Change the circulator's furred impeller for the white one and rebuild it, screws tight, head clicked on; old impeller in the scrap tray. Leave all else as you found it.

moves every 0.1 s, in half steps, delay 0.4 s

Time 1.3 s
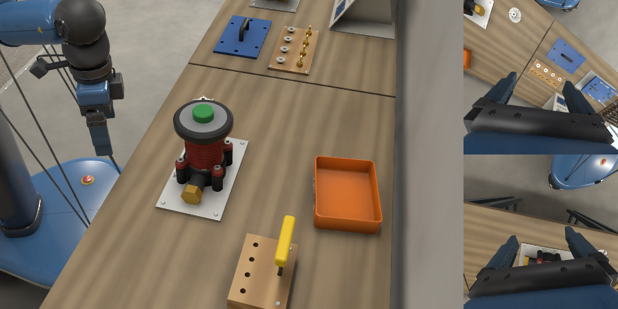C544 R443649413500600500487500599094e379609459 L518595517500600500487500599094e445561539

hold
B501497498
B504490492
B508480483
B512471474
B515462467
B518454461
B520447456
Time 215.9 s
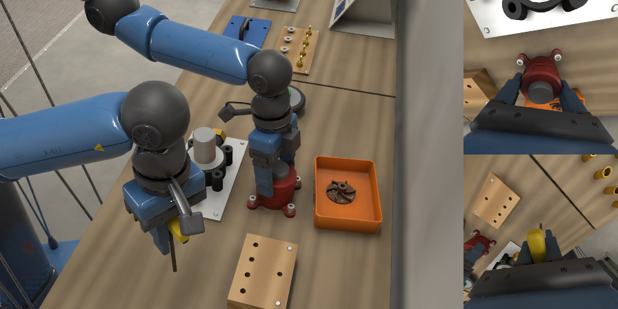C544 R480642348500600500421500439022e403606360 L523668402513599491556500583074e447603448

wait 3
L500488500
L500472500
L498444499
L493422500
L483400506
R497498501 L471394514
L454404520
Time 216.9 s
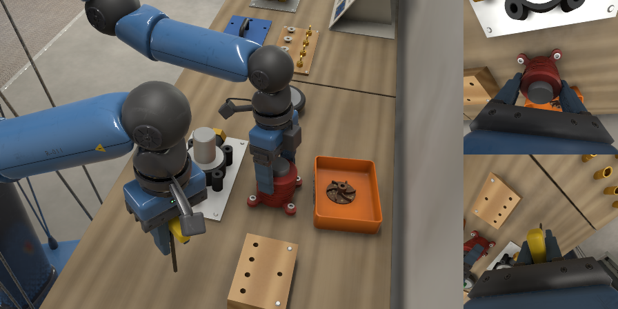C544 R480642348500600500421500439022e403606360 L523665402512599491556500583074e447603448

L437420526
L421442533
L411462539
L405480540
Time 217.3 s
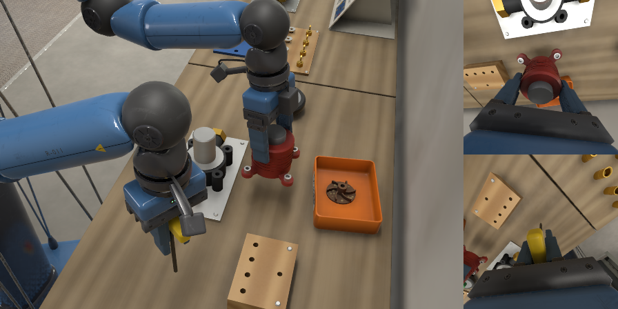C544 R480642348500600500421500439022e404606360 L519645404513599491556500583074e445604449

L412492537
L430506529500500500500
L455514518
L476514509
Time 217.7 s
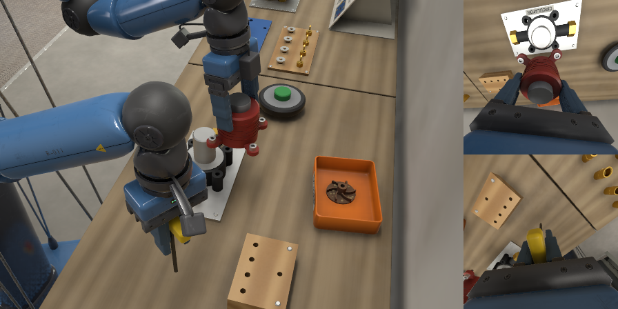C544 R480642348500600500421500439022e404606360 L502634411513599491556500583074e434607455

L492508502
L497502501
hold
hold
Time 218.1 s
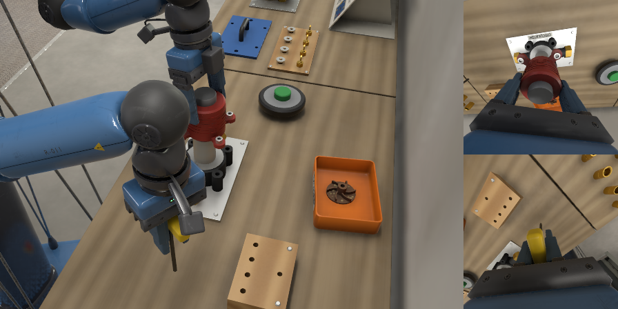C544 R480642348500600500421500439022e404606360 L489637417513599491556500583074e421609463

hold
hold
L500494500
hold
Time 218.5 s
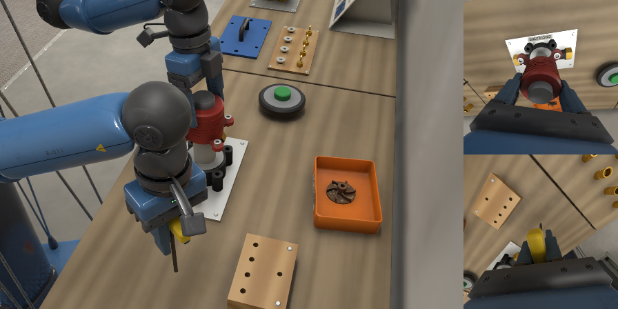C544 R480642348500600500421500439022e404606360 L489639417513599491556500583074e419609464

hold
hold
L497502501
L496514502
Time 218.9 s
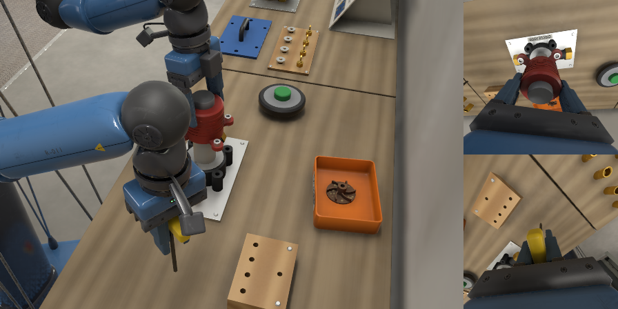C544 R480642348500600500421500439022e404606360 L489638417513599491556500583074e419609464

L496530502
L497542501
L498540499
L498530499
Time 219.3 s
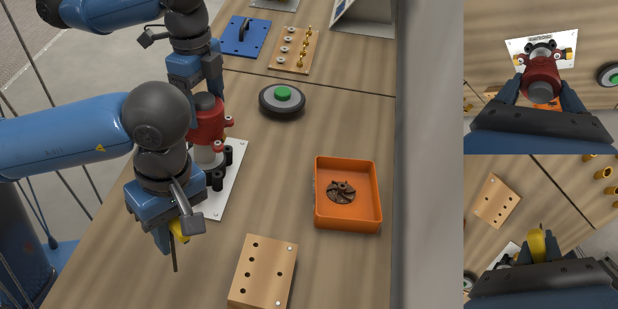C544 R480642348500600500421500439022e404606360 L489640417513599491556500583074e419609464

L499520502
L497514501
L497510501
L497508501
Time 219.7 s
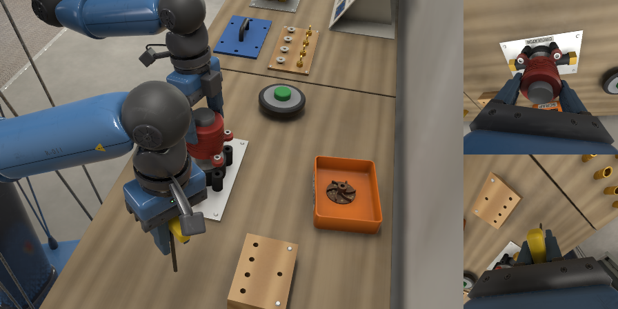C544 R480642348500600500421500439022e404606360 L488649417513599491556500583074e416609466

L500506500
L500502500
L497498501
L497498501
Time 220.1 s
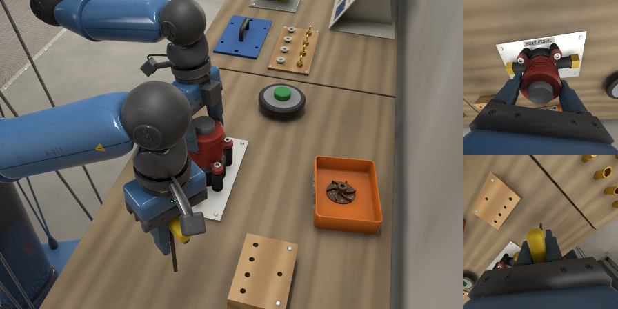C544 R480642348500600500421500439022e404606360 L488654417513599491556500583074e415609466

hold
hold
L497504501500500500521
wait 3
L500500500
hold
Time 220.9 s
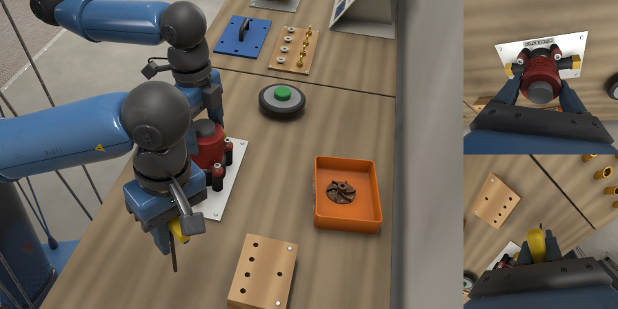C544 R480642348500600500421500439022e404606360 L489655417513599491556500583074e415609466

L500492500
L500482500
R500498504500498500500 L500464500
R498498511500496500500 L500446500
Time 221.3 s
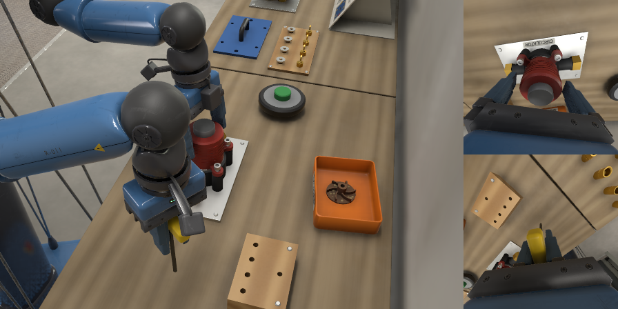C544 R480642348500600500421500439022e403606360 L488656417513599491556500583094e415609467

R498498524500492500500 L502444504
R499500541500488500500 L507456511
R497500561500482500500 L521476528
R496500579500476500500 L538498550
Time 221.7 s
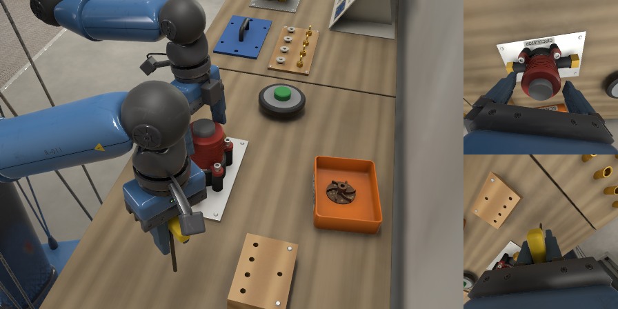C544 R480642349500600500421500439022e404606360 L488652417513599491556500583094e416609466

R496500590500472500500 L553512565500500500472
R498498596502470501500 L561520574
R498498600502468501500 L562524580
R498496600500468500500 L564526581501500498500
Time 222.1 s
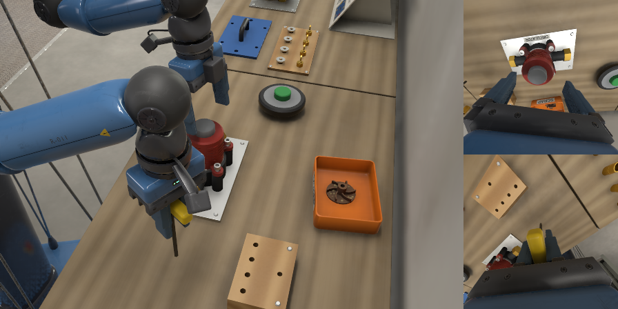C544 R480642355500600500426500433022e403606362 L490642419513599491556500583094e418609465

R496494599500468500500 L564526581
R497492597502470501500 L562526580
R497490589502472501500 L562526580
R496490579502476501500 L564526581
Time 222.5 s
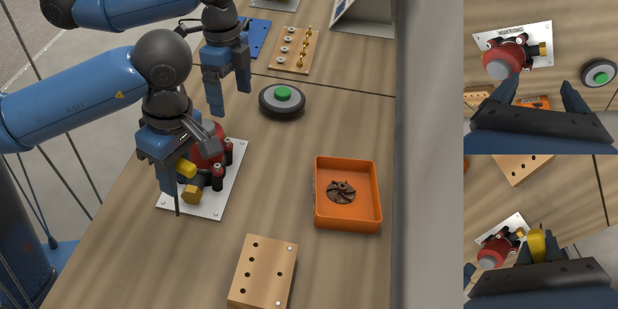C544 R479642375500600500442500418022e403606367 L501645434512599491556501583084e422609463

R499490562503480499500 L563528578
R498492543501486498500 L561532574
R498494527500492500500 L548534560
R498496515502496501500 L533536540
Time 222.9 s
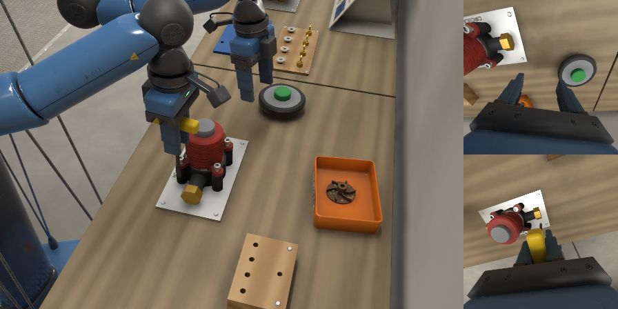C544 R478641397500600499463499407022e406605373 L515651451513599491556501583066e431608464

R499498506502498501500 L519530520
R499500502500498500500 L508518507
L501510503
hold
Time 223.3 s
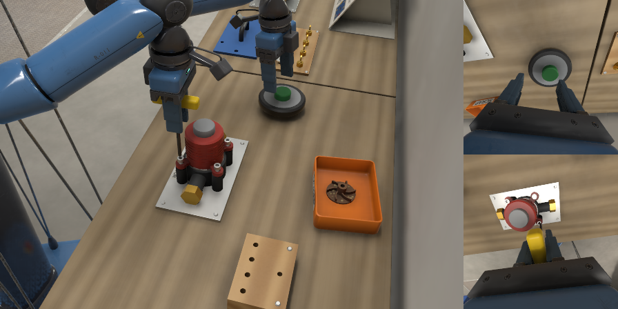C544 R477639409500600500476500403022e408603377 L529658468513599491556501583066e443606467

hold
R500498500
hold
hold
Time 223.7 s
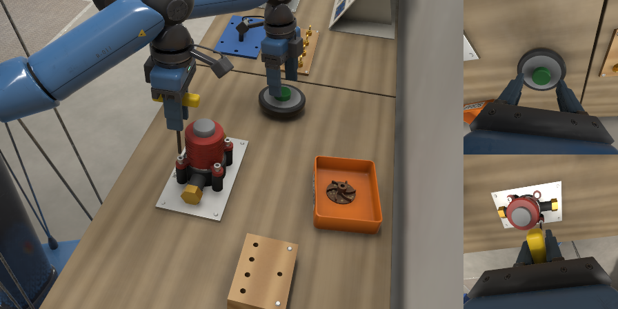C544 R477639411500600500478500402022e408603378 L532664472513599491556500583066e445605468

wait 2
R501504498
R501510498
R500510500
R500506500
hold
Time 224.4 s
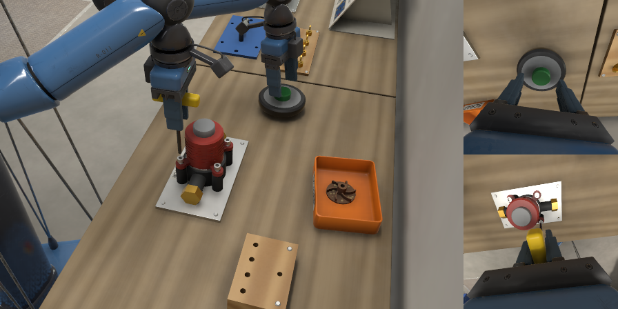C544 R477639411500600500478500402022e408603378 L532664472513599491556500583066e445605468

R498502499
hold
R500502500
R500508500
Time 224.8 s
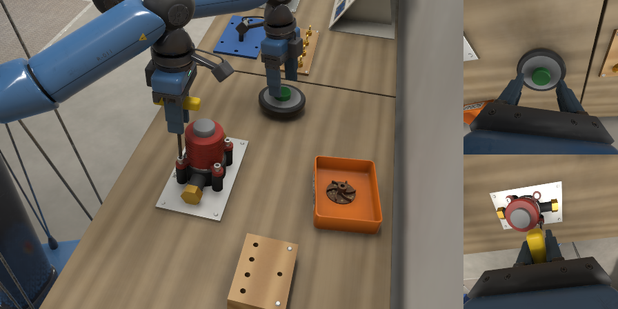C544 R478641411500600500478500402022e408603377 L532664472513599491556500583066e445605468

R500514500
R500510500
hold
hold
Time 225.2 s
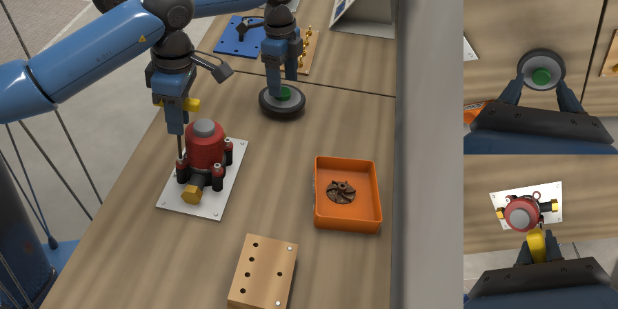C544 R477642411500600500478500402022e408603377 L532664472513599491556500583066e445605468

R500502500498544499500
R498504499498586499500
R499504497500600500500
R499504497500602500500
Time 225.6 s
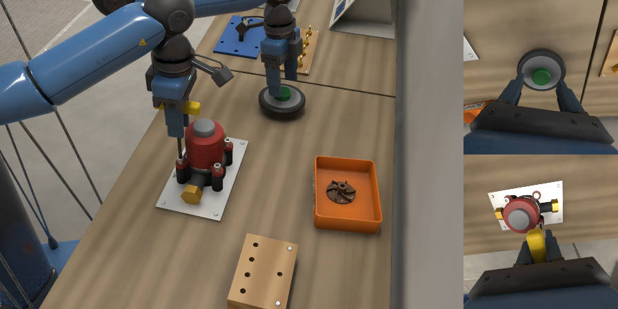C544 R477643411500600500478500402022e407604377 L532664472513599491556500583066e445605468

R498504499500604500500
R498504499498604499500
R500504500500604500500
R500504500500602500500
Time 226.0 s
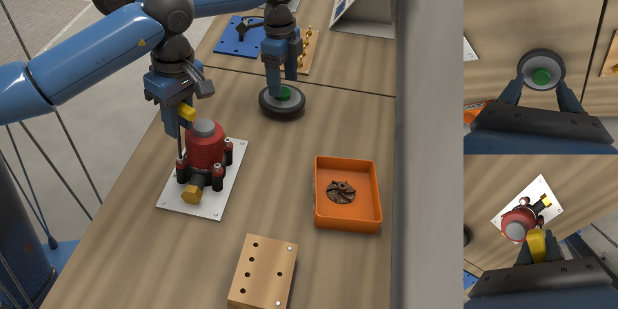C544 R477643410500600500426500432022e407604377 L532664473513599491556500583066e445605468

R500504500500602500500
R500504500500604500500
R500504500500604500500
R500504500500602500500
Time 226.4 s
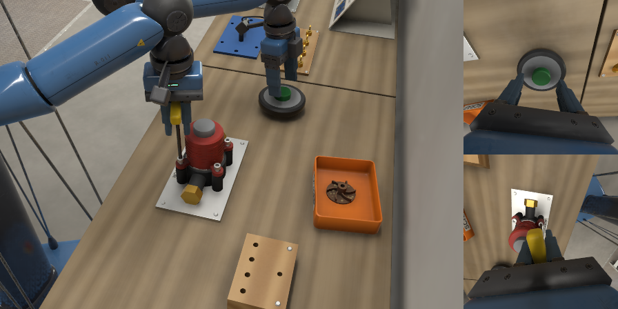C544 R477644410500600500400500503022e407604377 L532664472513599491556500583066e445605468

R500504500500602500500
R500504500500604500500
R500504500500604500500
R500504500498604499500
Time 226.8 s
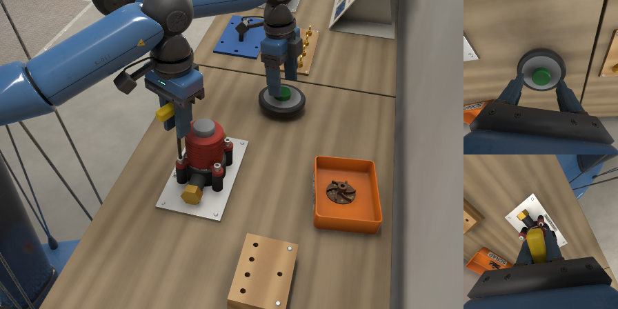C544 R477644410500600500431500572022e407604377 L532664472513599491556500583066e445605468

R499502502498602499500
R500502500500602500500
R500502500500604500500
R500502500500604500500
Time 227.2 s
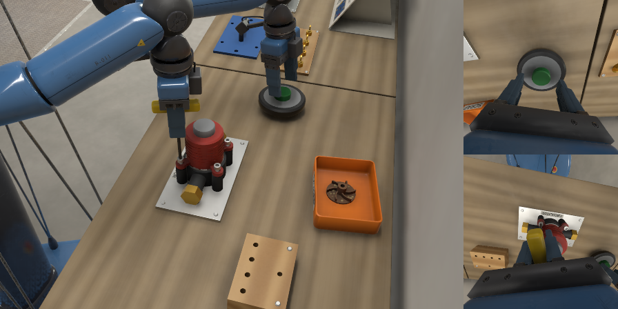C544 R477644411500600500502500600022e407604377 L532664473513599491556500583066e445605468

R500502500500602500500
R500504500500602500500
R500502500500604500500
R500502500500604500500
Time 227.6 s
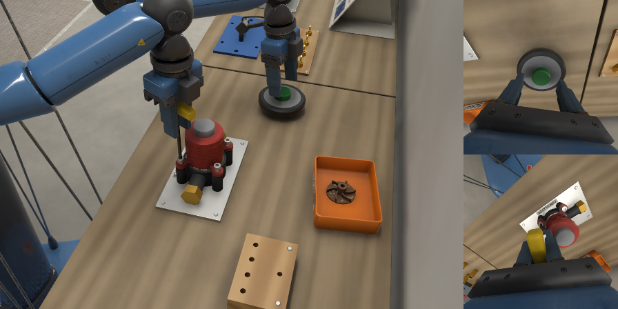C544 R477644411500600500571500570022e407604377 L532664472513599491556500583066e445605468

R502502501500604500500
R502502501500602500500
R500500500498602499500
R501498498500594500500
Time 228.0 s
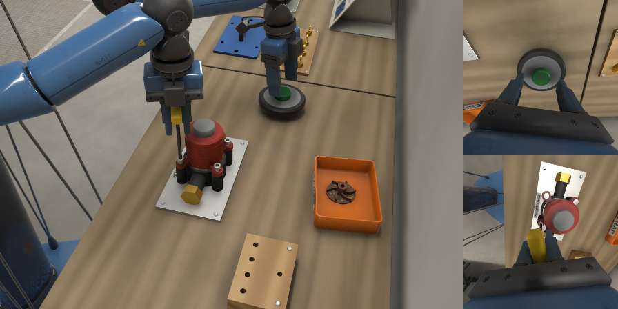C544 R477644411500600500599500510022e407604377 L532664472513599491556500583066e445605468

R501492498500556500500
R500486500500506500500
R500488500498452499500
R499494502498412499500
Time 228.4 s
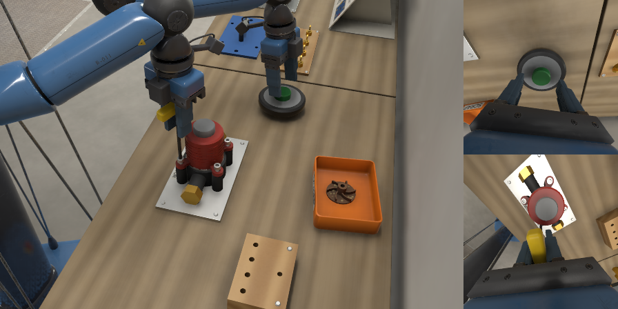C544 R477644411500600500572500431022e407604377 L532664472513599491556500583066e445605468

R497498501500398500500
R498500499502394501500
R500500500502394501500
R500498500500394500500
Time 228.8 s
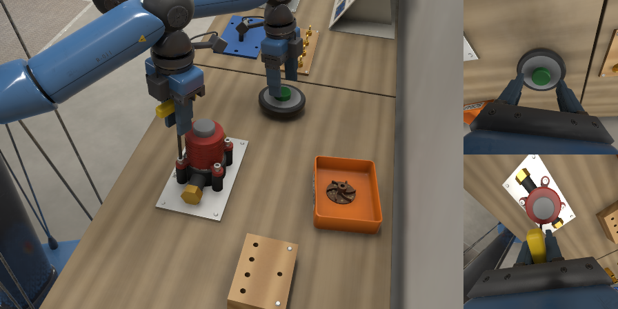C544 R477642411500600500573500431022e408603377 L532664473513599491556500583066e445605468

R498498499500394500500
R497500501500394500500
R498500499500394500500
R498500499500392500500
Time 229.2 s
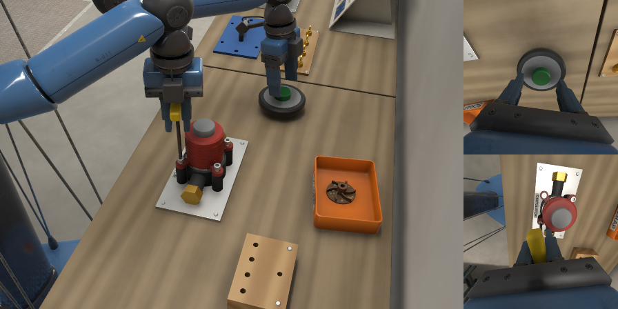C544 R477642411500600500599500514022e407604377 L532664472513599491556500583066e445605468

R498498499500392500500
R500498500500394500500
R500500500500394500500
R501500498500392500500
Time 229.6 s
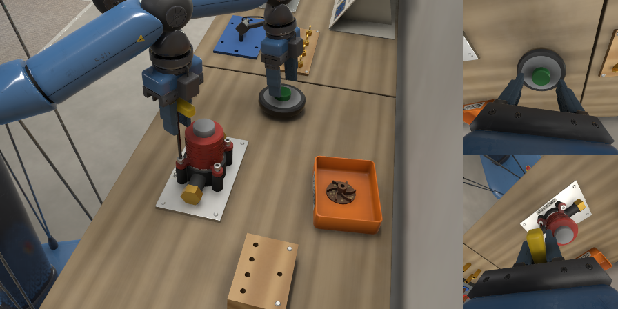C544 R477642411500600500558500581022e407604377 L532664472513599491556500583066e445605468

R501498498500392500500
R500498500500394500500
R500500500500394500500
R500500500500394500500
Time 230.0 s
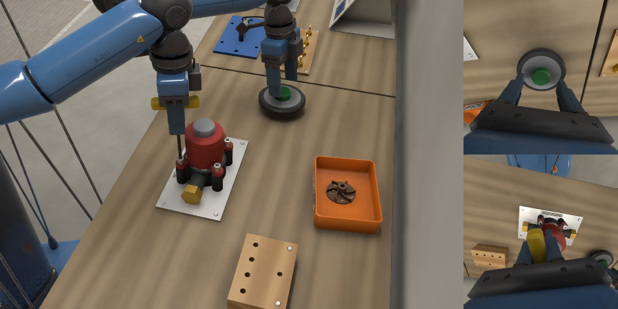C544 R477642411500600500491500600022e407604377 L532664472513599491556500583066e445605468

R501498498500394500500
R501498498500392500500
R500500500500392500500
R500500500500394500500
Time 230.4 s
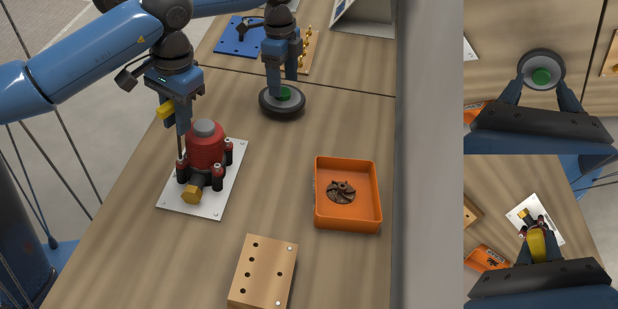C544 R477642410500600500416500554022e407604377 L532664472513599491556500583066e445605468

R500498500500394500500
R500498500500392500500
R499500502500392500500
R499500502500402500500
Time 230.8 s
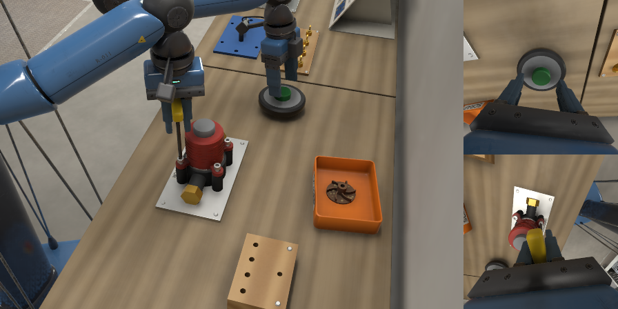C544 R477642410500600500403500475022e407604377 L532664472513599491556500583066e445605468

R500500500500440500500
R500502500500478500500
R500508500
R500514500
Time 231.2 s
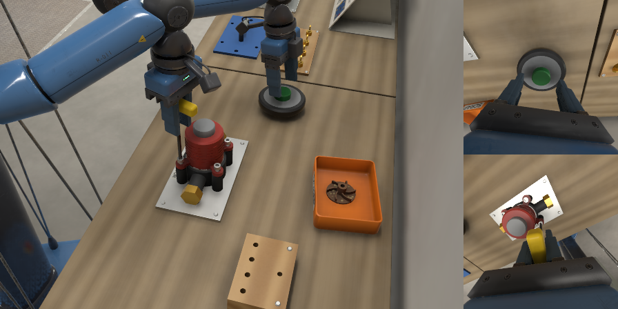C544 R477642410500600500451499413022e408603377 L532664472513599491556500583066e445605468

R500510500
hold
hold
R498504499501546498500
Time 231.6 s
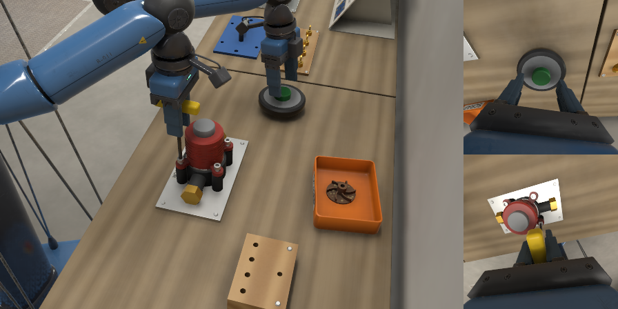C544 R477643411500600500468499405022e408603377 L532664472513599491556500583066e445605468

R499504497501592498500
R499504497500606500500
R500504500500608500500
R500504500500610500500
R500504500500610500500
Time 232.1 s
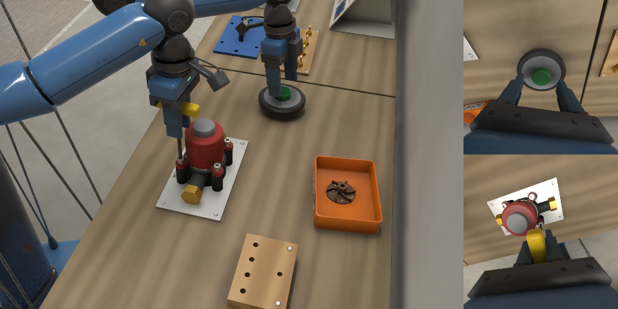C544 R477644411500600500455500411022e407604377 L532664472513599491556500583066e445605468

R500504500500608500500
R500504500500608500500
R500504500500610500500
R500504500500610500500
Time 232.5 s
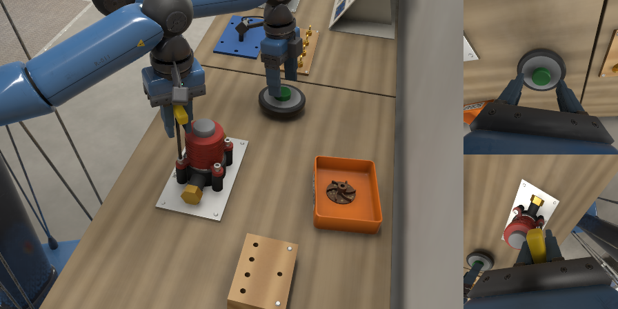C544 R477644410500600500404500471022e407604377 L532664472513599491556500583066e445605468

R500504500500610500500
R500504500500608500500
R500504500500608500500
R500504500498610499500
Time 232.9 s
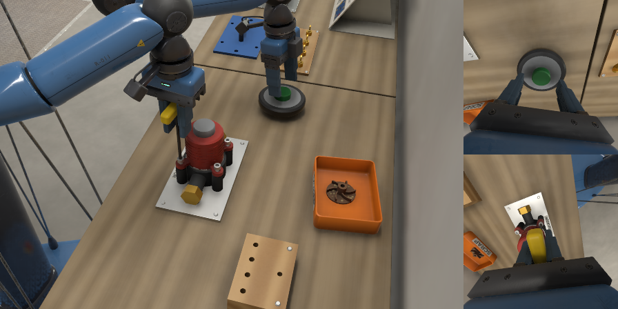C544 R477644410500600500413500550022e407604377 L532664473513599491556500583066e445605468

R500504500498610499500
R500504500500610500500
R500504500500610500500
R500504500500608500500
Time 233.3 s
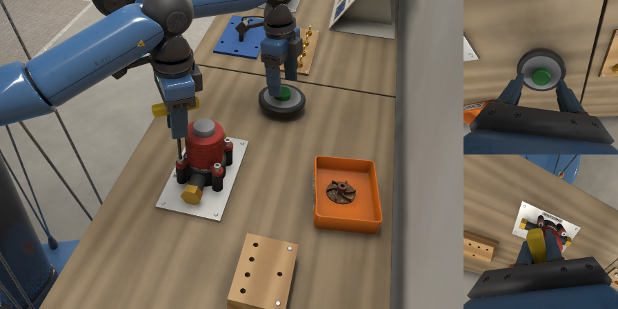C544 R477644411500600500477500597022e407604377 L532664473513599491556500583066e445605468

R500502500500608500500
R500504500498610499500
R502504501498610499500
R500502500500608500500
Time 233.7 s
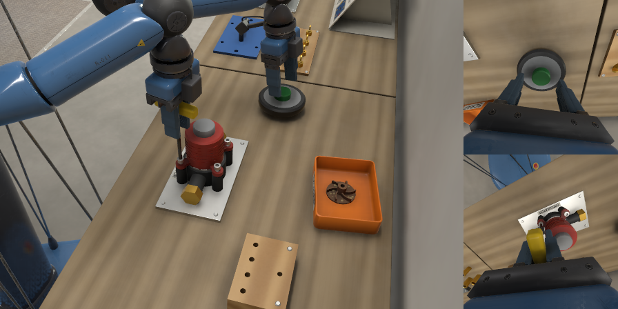C544 R477644411500600500556500583022e407604377 L532664473513599491556500583066e445605468

R501502498500608500500
R501502498500608500500
R501500498500608500500
R501498498498602499500
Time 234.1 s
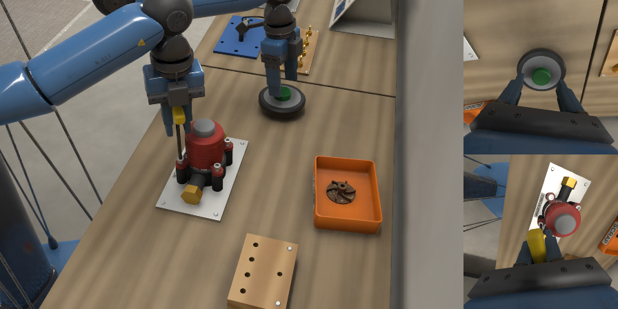C544 R477644411500600500599500516022e407604377 L532664473513599491556500583066e445605468

R500492500498560499500
R500486500500508500500
R500488500500452500500
R498494499500412500500
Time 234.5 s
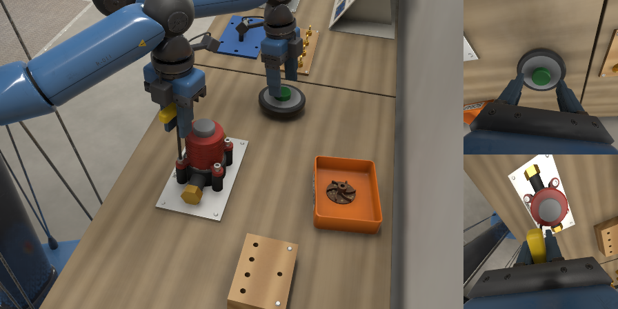C544 R477644411500600500585500447022e407604377 L532664472513599491556500583066e445605468

R497498501500396500500
R499500502500394500500
R500500500500394500500
R498500499500394500500
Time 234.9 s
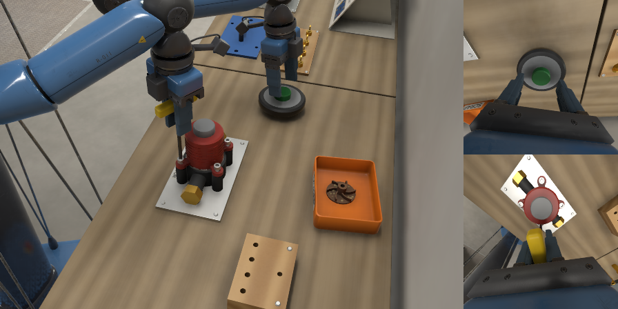C544 R477642411500600500572500431022e407604377 L532664472513599491556500583066e445605468

R498500499500394500500
R498498499500394500500
R498498499500394500500
R500498500499394502500
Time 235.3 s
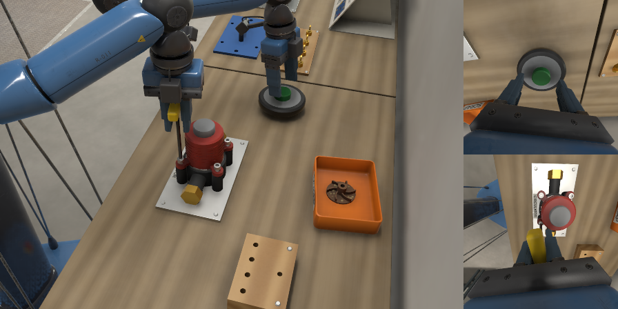C544 R477642411500600500600500494022e407604377 L532664472513599491556500583066e445605468

R500500500499392502500
R500500500500392500500
R498500499502394501500
R499498497500394500500
